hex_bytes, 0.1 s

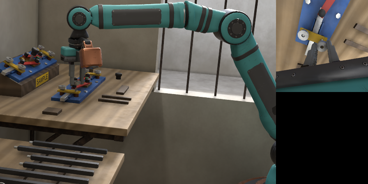R -192 378 1597, 0 100 0, 89 0 45, 25. Camera 447, 2 24 97, 100 -7 0

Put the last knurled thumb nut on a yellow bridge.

7FD7FC823800800800FD6
